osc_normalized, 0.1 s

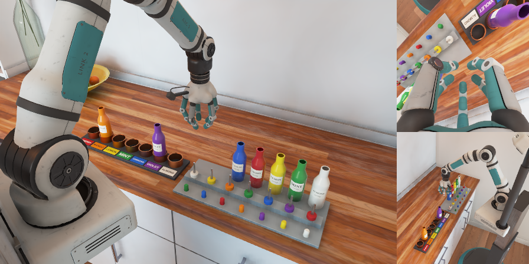R 568 131 209, 0 1 -100, 95 32 0, 39, tips 0 -28 147, 26 -9 147, 16 22 147, -16 23 147, -26 -9 147. Base. Camera -40 -514 774, 56 60 -57, 73 -69 -1

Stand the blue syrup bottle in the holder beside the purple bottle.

[0.056, -0.136, -0.013, 0.000, 0.000, 0.000, 0.50, 0.000, 0.000, 0.000, 0.000, 0.000, 0.000, 0.000, 0.000, 0.000, 0.000, 0.000, 0.000, 0.000, 0.000, 0.000, 0.000, 0.000, 0.000]
